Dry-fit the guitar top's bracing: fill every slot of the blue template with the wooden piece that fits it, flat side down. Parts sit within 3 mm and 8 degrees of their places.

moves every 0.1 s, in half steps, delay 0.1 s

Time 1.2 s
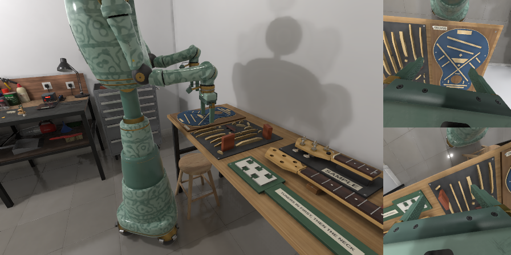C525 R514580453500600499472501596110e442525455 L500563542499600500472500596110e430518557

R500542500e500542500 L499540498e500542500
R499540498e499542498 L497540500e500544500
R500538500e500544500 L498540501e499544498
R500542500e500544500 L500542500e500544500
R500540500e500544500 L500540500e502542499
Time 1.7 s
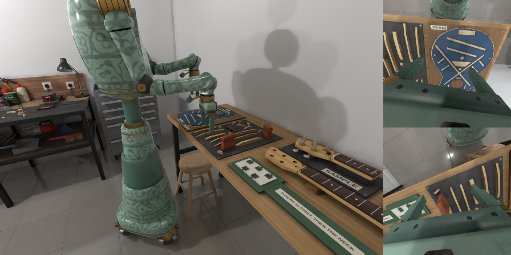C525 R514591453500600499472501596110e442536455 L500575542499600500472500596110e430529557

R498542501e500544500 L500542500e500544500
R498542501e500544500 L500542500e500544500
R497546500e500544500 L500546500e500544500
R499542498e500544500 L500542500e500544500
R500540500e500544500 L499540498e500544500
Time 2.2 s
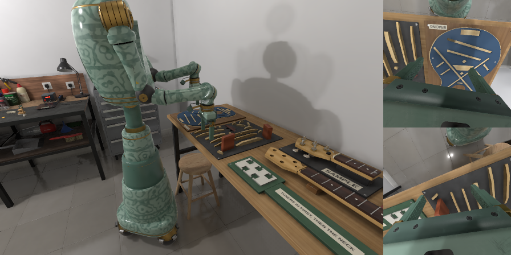C525 R514603453500600499472501596110e442547455 L500586542499600500472500596110e430540557

R500544500e501544502 L497544500e500546500
R500544500e500544500 L498544501e500546500
R500542500e502544499 L500542500e502544499
R500542500e500544500 L500542500e502544499
R499542498e500544500 L500542500e500544500
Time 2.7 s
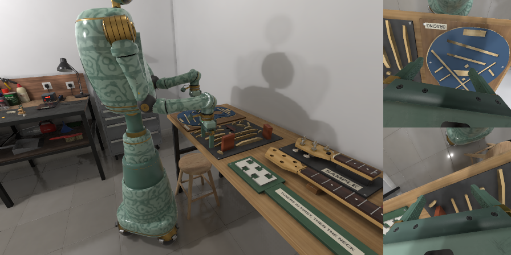C525 R514614453500600499472501596110e442559455 L500597542499600500472500596110e430552557

R497540500e500544500 L498540501e502544499
R498540501e500544500 L500540500e502544499
R500544500e501544502 L499544498e500544500
R500542500e502544499 L500542500e500546500
R500550500e501544502 L500540500e501546502
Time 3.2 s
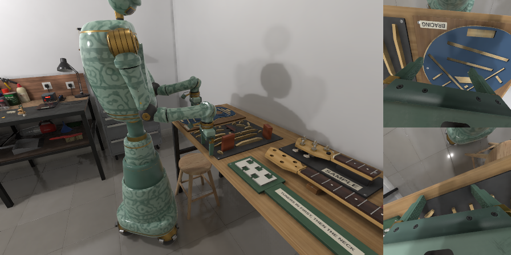C525 R514624453500600500472500596110e442570455 L500609542499600500472500596110e430564557

R500568497e496544508 L504544499e502546506
R504502499499500498500 L504500499e500496500
hold
hold
L500500500
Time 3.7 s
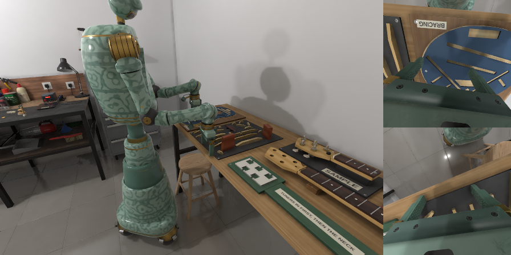C525 R514625453499600503473497596110e443574453 L500612542499600500472500596110e430567557

hold
hold
Le504500517
Le509498534
Le508496532
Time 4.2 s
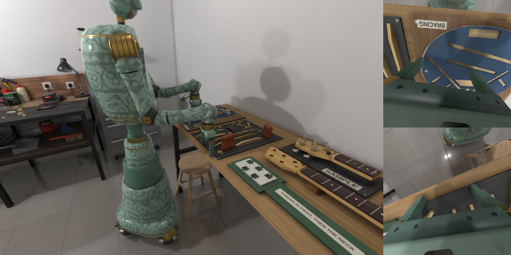C525 R514625453499600503473497596110e443573454 L500612542499600500472500596110e431567559

hold
hold
hold
B500499499
B501492496
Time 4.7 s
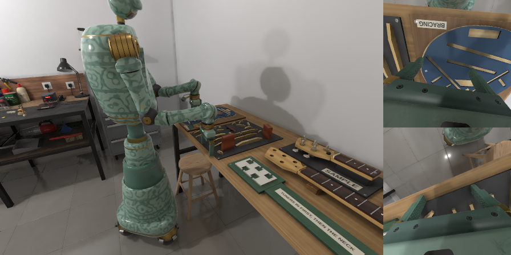C525 R514625453499600503473497596110e443573454 L500612542499600500472500596110e432567563

B502481490
B503469484
R502502493500500500500 B504459479
B505453477
B506450475
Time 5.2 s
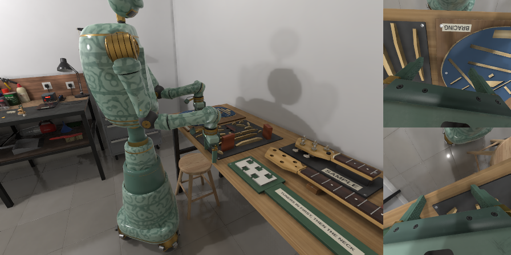C525 R517625435500600502477498597110e445573442 L507612524499600500477500597110e438567551

B505450475
B505454477
R497500500 B504461481
B503470485
B502482491
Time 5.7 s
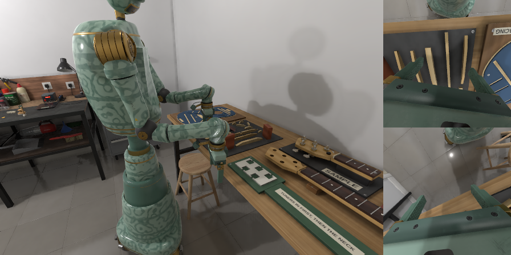C525 R520625403500600502485498599110e448573416 L517612493499600501485499599110e451567525

L498500504
B501499499
B501499499
B502496498
B503495497
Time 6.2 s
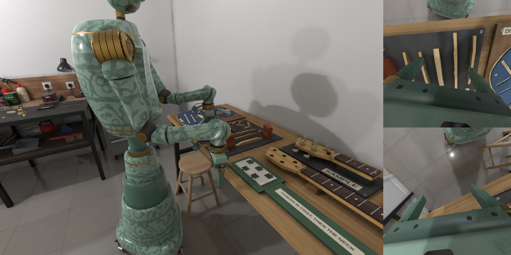C525 R520625400500600502486498599110e449573410 L518612490499600500486500599110e454567519

B504493497
B504493496
B504492495
B505491495
B505490495
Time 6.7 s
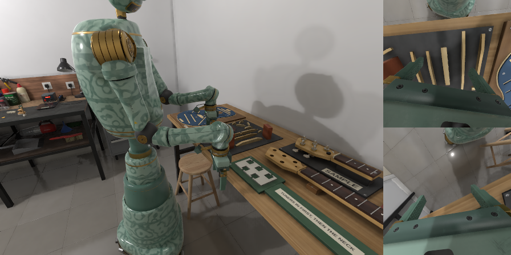C525 R522625395500600502488498599110e450573407 L521612485499600500487500599110e457567516

B505491495
B505491495
B505491495
B505492495
B504493495
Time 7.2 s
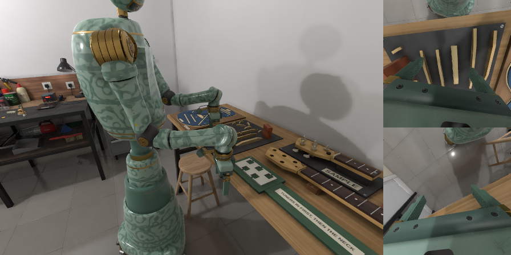C525 R524625388500600502489498599110e453573402 L525612478499600500489500599110e461567511

B504493496
B503494497
B502496498
B501498498
hold
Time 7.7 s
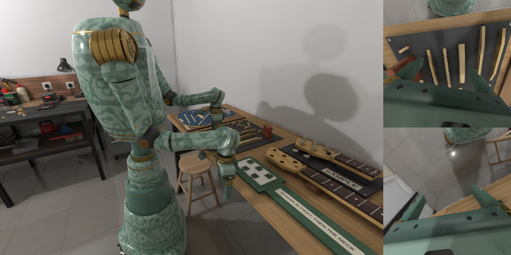C525 R525625384500600502491498600110e454573398 L527612474499600500490499600110e464567507

hold
B501499500
hold
hold
B501499499
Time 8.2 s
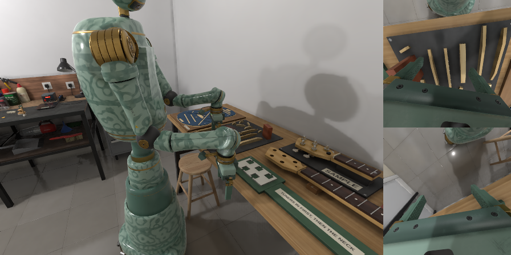C525 R525625384500600502491498600110e454573398 L528612474499600500491500600110e464567507

B501498499
B501498499
B501497499
B501497498
B502497498
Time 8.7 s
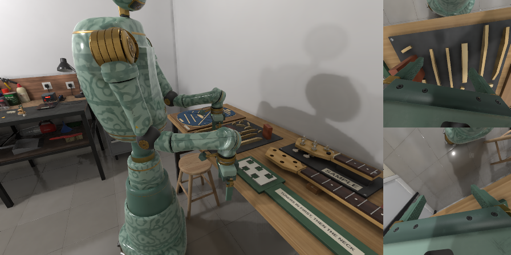C525 R525625382500600502491498600110e455573397 L528612472499600500491500600110e465567506

B502497498
B502497498
B502496498
B502496498
B502496498
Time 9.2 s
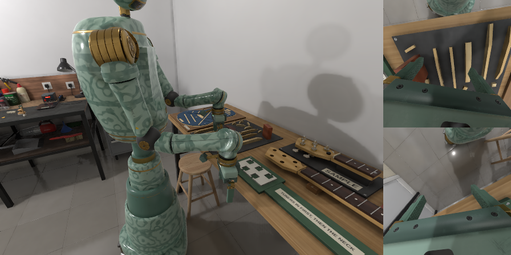C525 R526625380500600502492498600110e455573395 L529612470499600500492500600110e467567504

B502496498
B503496497
B503495497
B503495497
B502495498
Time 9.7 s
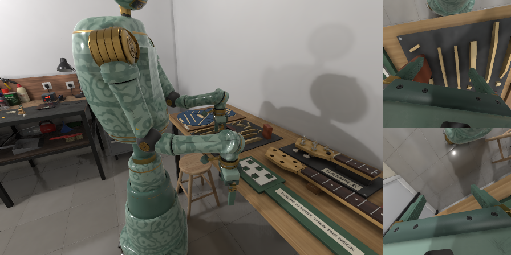C525 R527625377500600502493498600110e456573393 L531612467499600500493500600110e469567501

B503495497
B503495497
B503495497
B502495497
B503495497
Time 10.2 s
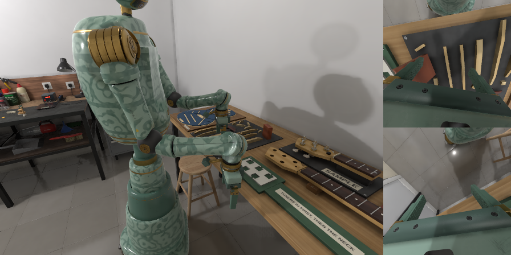C525 R528625373500600502494498600110e457573390 L533612463499600500494500600110e471567498

B503495497
B503495498
B502496498
B502496497
B503495497
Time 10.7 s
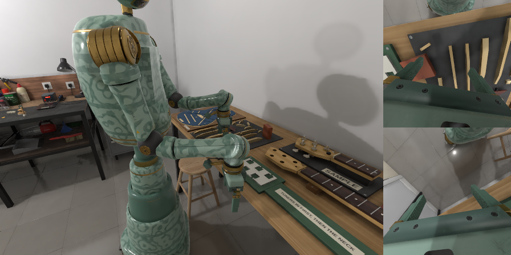C525 R529625370500600502495498600110e459573387 L535612460499600500495500600110e473567496

B503495497
B502496498
B502496498
B502496498
B502496498
